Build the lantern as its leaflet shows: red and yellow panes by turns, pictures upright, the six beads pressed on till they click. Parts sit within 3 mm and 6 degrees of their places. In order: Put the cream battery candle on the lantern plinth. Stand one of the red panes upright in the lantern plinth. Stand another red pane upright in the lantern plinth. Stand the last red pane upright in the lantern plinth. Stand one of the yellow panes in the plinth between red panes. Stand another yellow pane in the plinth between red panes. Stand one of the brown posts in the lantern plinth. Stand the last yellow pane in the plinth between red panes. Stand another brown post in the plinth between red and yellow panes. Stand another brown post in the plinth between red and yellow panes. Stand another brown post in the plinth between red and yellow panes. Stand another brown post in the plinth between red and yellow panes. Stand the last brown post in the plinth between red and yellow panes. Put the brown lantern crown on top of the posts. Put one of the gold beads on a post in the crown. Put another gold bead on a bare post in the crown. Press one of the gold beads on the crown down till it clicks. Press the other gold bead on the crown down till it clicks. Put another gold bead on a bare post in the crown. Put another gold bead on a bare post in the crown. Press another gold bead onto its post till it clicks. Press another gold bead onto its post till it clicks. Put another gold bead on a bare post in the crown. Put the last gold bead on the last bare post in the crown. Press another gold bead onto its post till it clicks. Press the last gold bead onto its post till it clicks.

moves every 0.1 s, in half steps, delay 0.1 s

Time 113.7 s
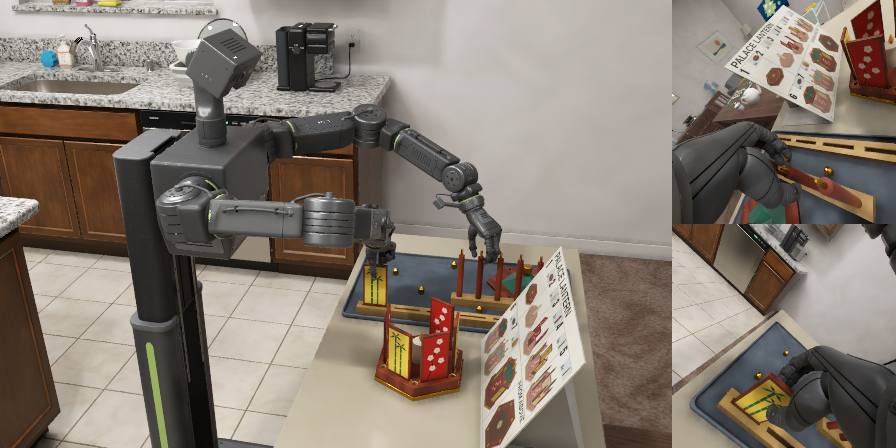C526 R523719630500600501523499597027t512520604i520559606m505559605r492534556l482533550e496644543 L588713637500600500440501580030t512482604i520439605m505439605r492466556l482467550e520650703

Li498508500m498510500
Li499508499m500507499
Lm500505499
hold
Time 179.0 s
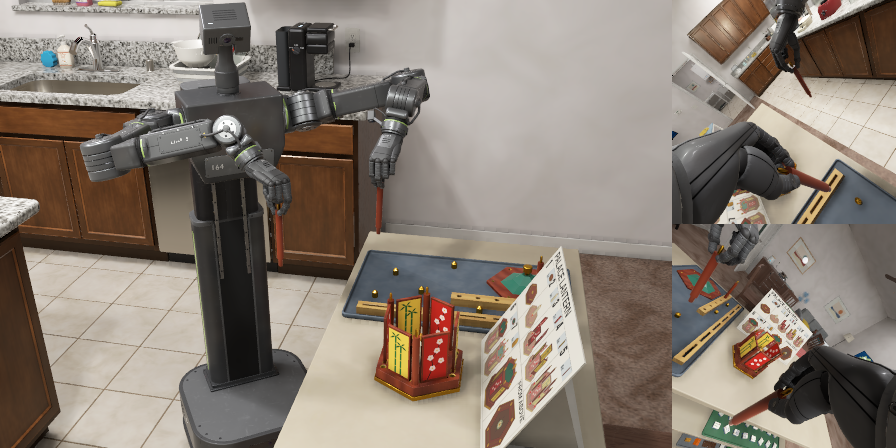C526 R470668608508598480588484456008t514528605i517549605m503547604r492534556l482533550e371643626 L527668646500600500545500589007t514473605i517452605m503454605r492466556l482467550e550634738

B555457548
B553459547
B550461545
B547463542
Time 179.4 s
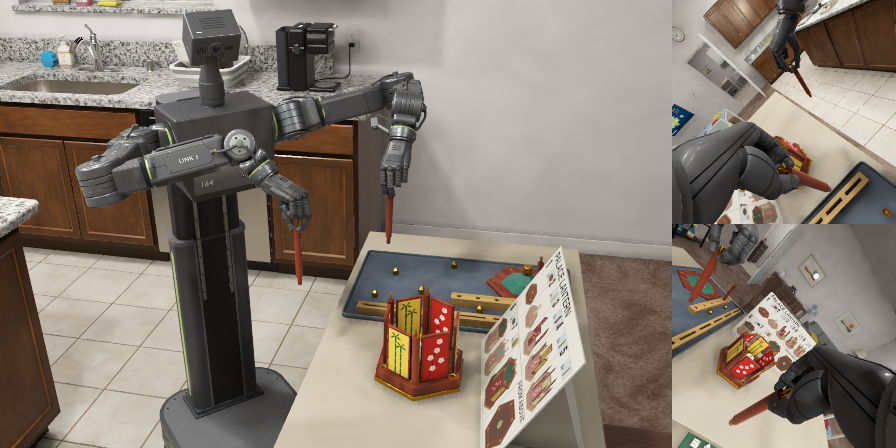C526 R481668587511598482594484469008t514528605i517549605m503547604r492534556l482533550e381643591 L532668633500600500531500595007t514473605i517452605m503454605r492466556l482467550e542634728

B545464539
B541467537
B538470534
B534473530
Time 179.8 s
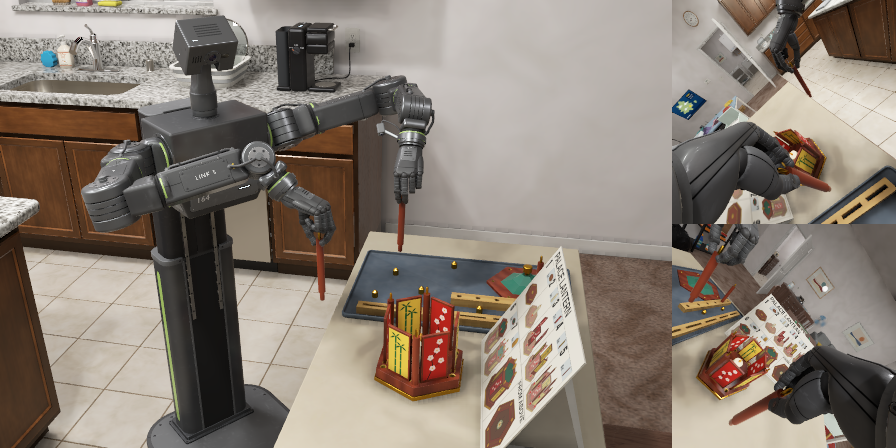C526 R493668571513598483597484480008t514528605i517549605m503547604r492534556l482533550e393643564 L538668623500600500520500598007t514473605i517452605m503454605r492466556l482467550e537634719

B530475527
B526478524
B522482520
B518486516
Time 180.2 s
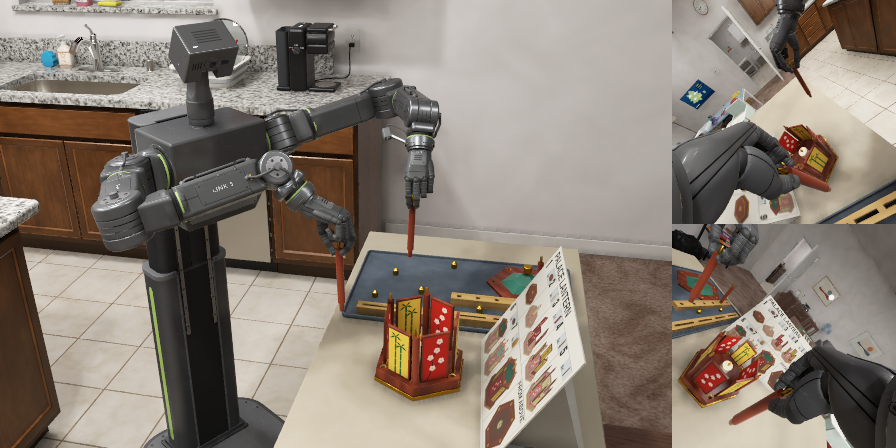C526 R502668561514598484598484488008t514528605i517549605m503547604r492534556l482533550e403643546 L543668617500600500512500599007t514473605i517452605m503454605r492466556l482467550e534634712

B514489512
B509492508
L498498503 B504496504
hold
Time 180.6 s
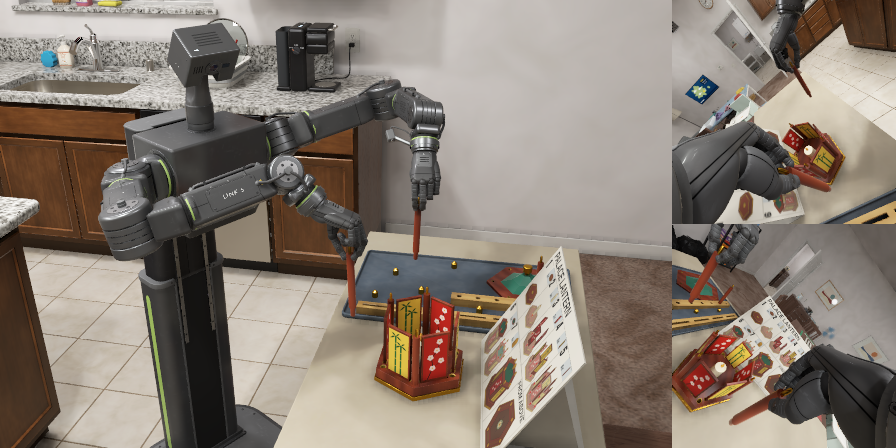C526 R507668557515598485598484492008t514528605i517549605m503547604r492534556l482533550e408643537 L546668613500600500508500600007t514473605i517452605m503454605r492466556l482467550e532634709

hold
hold
hold
hold
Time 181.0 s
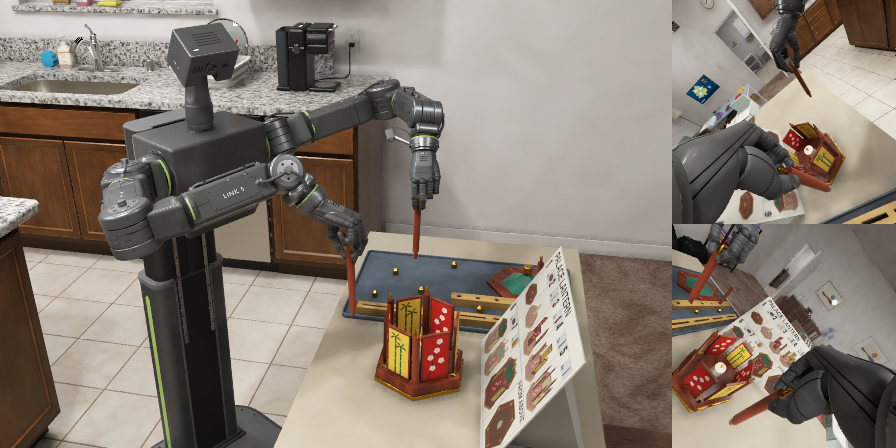C526 R507668558515598485598484492008t514528605i517549605m503547604r492534556l482533550e408643537 L545668614500600500508500600007t514473605i517452605m503454605r492466556l482467550e532634709

hold
hold
hold
hold
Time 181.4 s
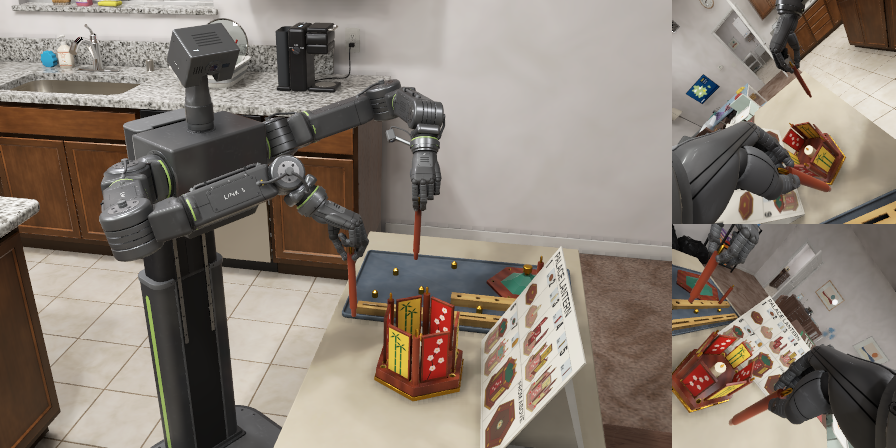C526 R507668557515598485598484492008t514528605i517549605m503547604r492534556l482533550e409643537 L545668614500600500508500600007t514473605i517452605m503454605r492466556l482467550e532634709

hold
R497502500 L500498497
R503514502502502501500 L505498484
R512534507503504500500 L516498467
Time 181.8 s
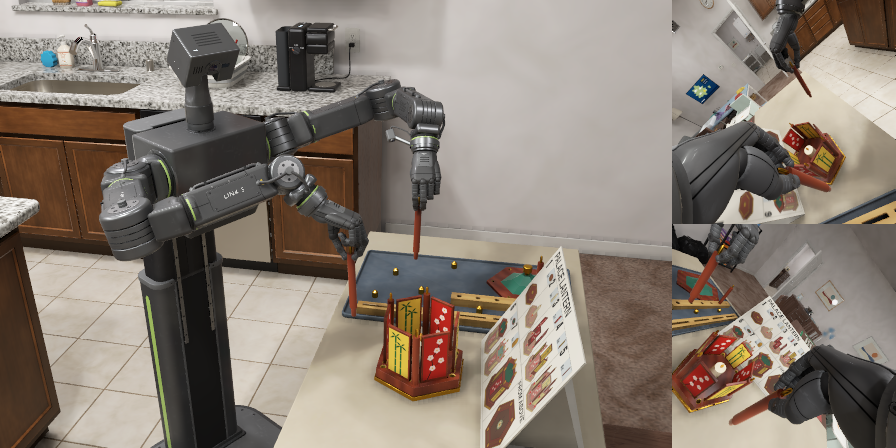C526 R507668557515598485598484492008t514528605i517549605m503547604r492534556l482533550e409643537 L546668614500600500508500600007t514473605i517452605m503454605r492466556l482467550e533634708

R524562511504508501500 L531496438501500498500
R535588517507512501500 L547496412502500497500
R541604519509514502500 L556496394e511480376
R542612521509514502500 L560496389502500497500
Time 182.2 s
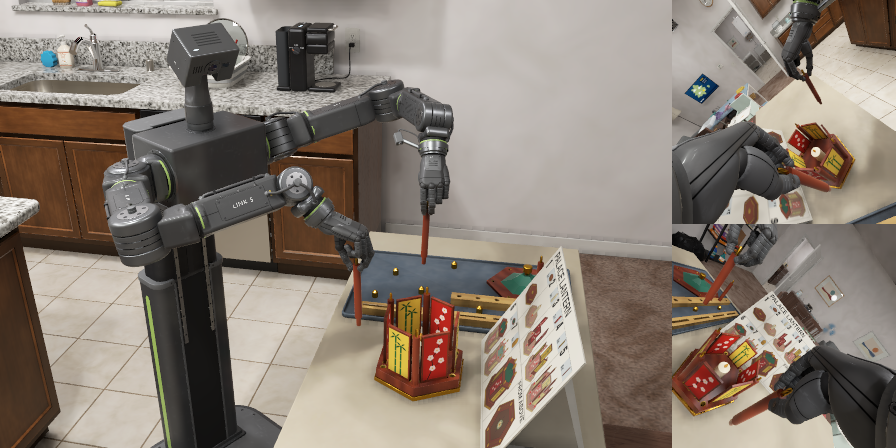C526 R511677559514598487598485488008t514528605i517549605m503547604r492534556l482533550e413647538 L551667605500600501508499600007t514473605i517452605m503454605r492466556l482467550e534632698

R542610521510514500500e551556522 L560500389
R538606523510512500500e547556524 L557512392501500496500
R532586520507510501500e538546523 L546544409501500496500
R522564515504508501500e531534519 L533578432
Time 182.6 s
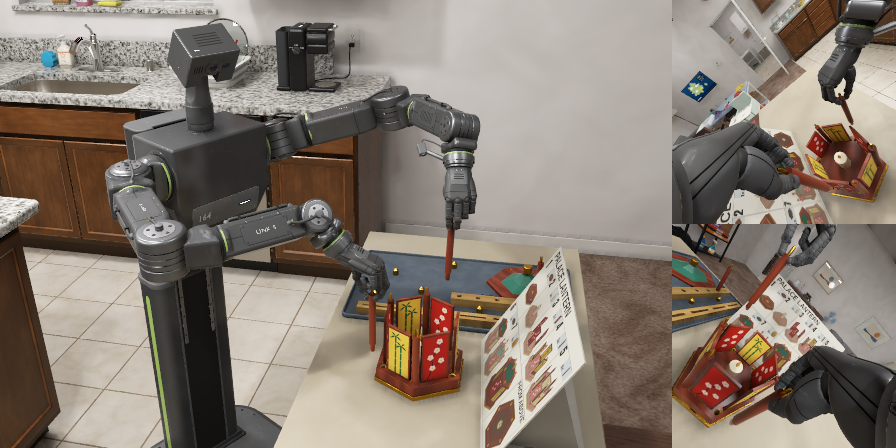C526 R519698563511599492597487478008t514528605i517549605m503547604r492534556l482533550e422659542 L563668584500600503508497600007t514473605i517452605m503454605r492466556l482467550e534632670

R512534507 L520608462
L508620483
R499502504 L501624498
R498498503501500498500 L498620503
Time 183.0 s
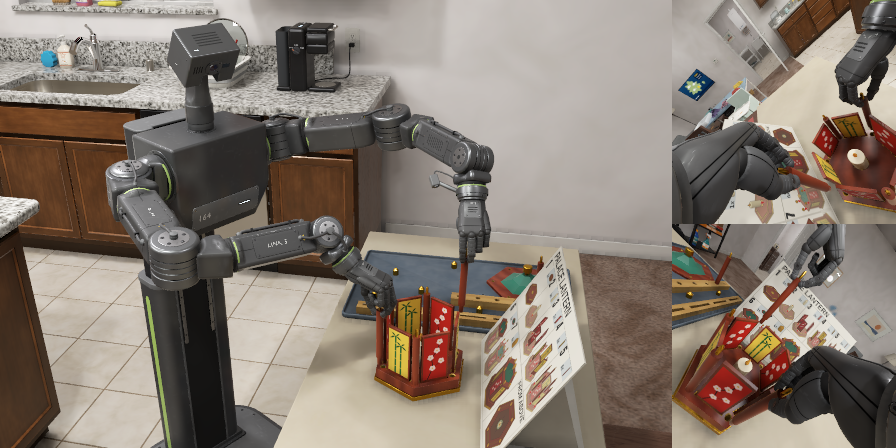C526 R522705564510599493596488475008t514528605i517549605m503547604r492534556l482533550e424661544 L566684577501600503508497600007t514473605i517452605m503454605r492466556l482467550e534639664

L498598503e503544490
L497570500e499528489
L497538500e499518489
L496516502
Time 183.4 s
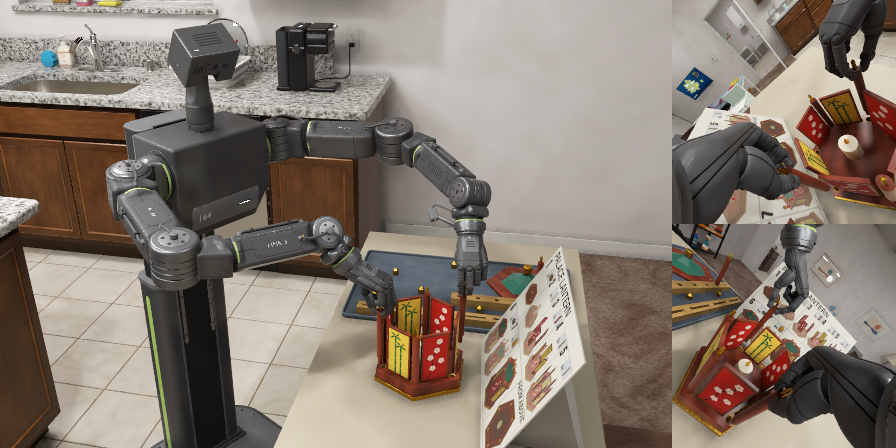C526 R522705564511599494596488475008t514528605i517549605m503547604r492534556l482533550e424661544 L567702577502600503508497600007t514473605i517452605m503454605r492466556l482467550e535647664

hold
L496498502
hold
hold
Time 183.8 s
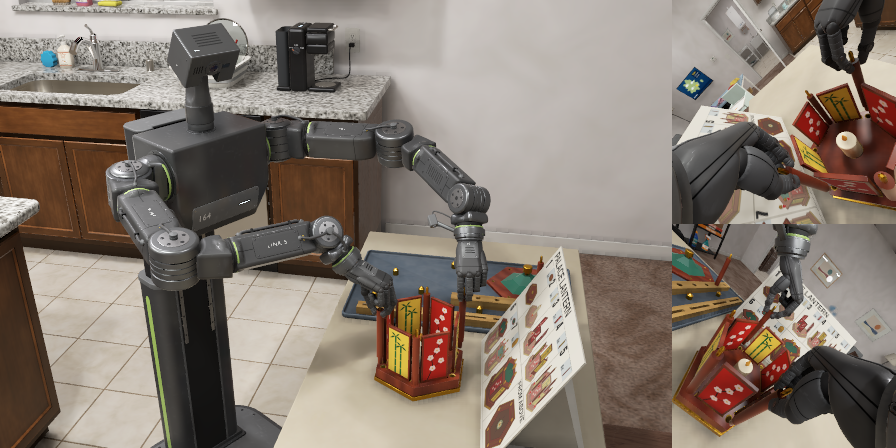C526 R522705564511599494596488475008t514528605i517549605m503547604r492534556l482533550e424661543 L567704577502600503508497600007t514473605i517452605m503454605r492466556l482467550e535649664

hold
hold
R499500502
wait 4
R500502503 L494500501501500498500
R503504502 L492504501
R506508505 L489506501
R506508505 L487508500500498500500
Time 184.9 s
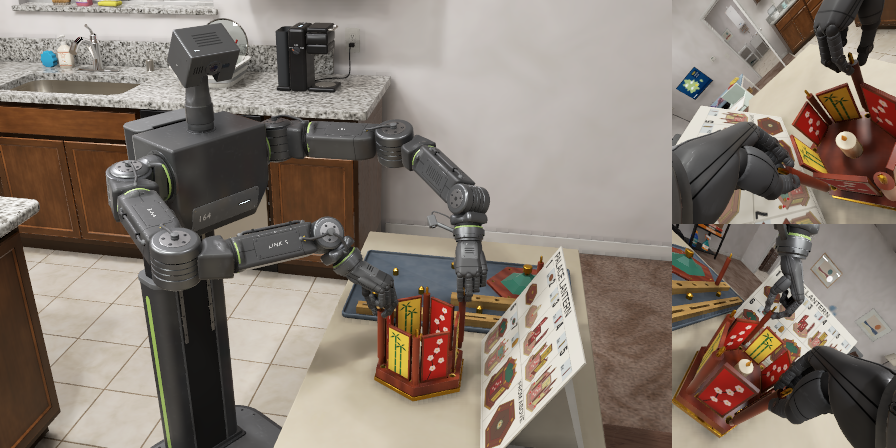C526 R523706565511599494596488475008t514528605i517549605m503547604r492534556l482533550e425662544 L566705577502600503508496600007t514473605i517452605m503454605r492466556l482467550e535649664

R505510504 L489508501
R502510501 L490508500
R499510502 L493508499
R497510500 L494508501
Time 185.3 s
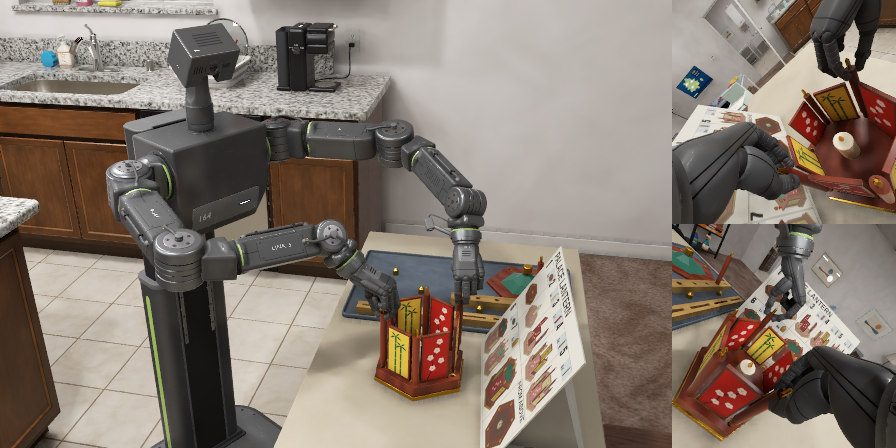C526 R524708565511599494596488475008t514528605i517549605m503547604r492534556l482533550e426663545 L565706577502600503507497600007t514473605i517452605m503454605r492466556l482467550e535649664

L494510501
L496510502
L496510502
L496508502
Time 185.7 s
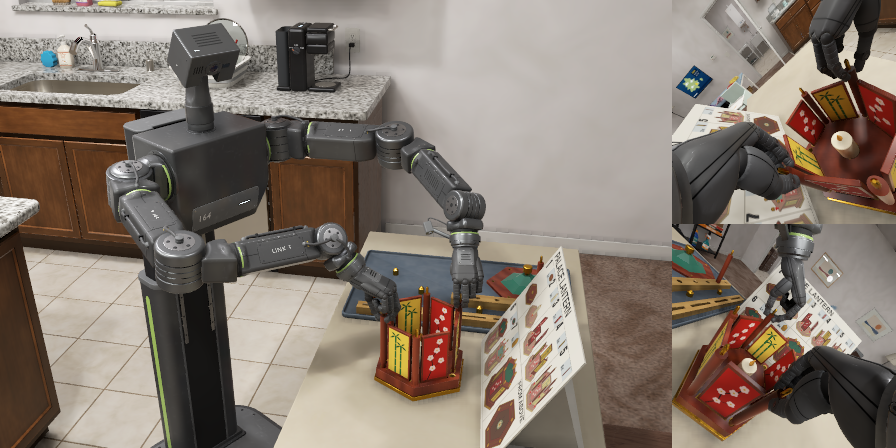C526 R524709565511599494596488475008t514528605i517549605m503547604r492534556l482533550e426664545 L565708577502600503507497600007t514473605i517452605m503454605r492466556l482467550e535650664

L497506500
L497502500
hold
hold
